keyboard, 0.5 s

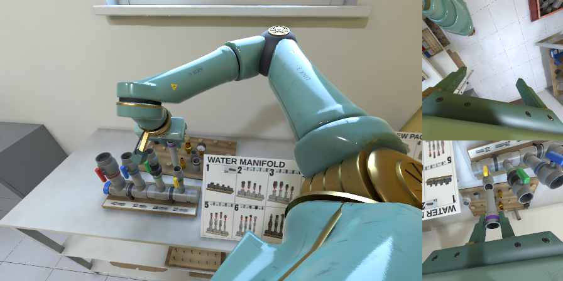R -114 323 370, 6 88 47, -100 1 10, 27. L -522 112 -386, 0 100 0, -70 0 -72, 110. Base. Head -46 40. Camera 641, 0 64 77, 100 0 0

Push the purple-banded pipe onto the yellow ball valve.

R> f36 x10
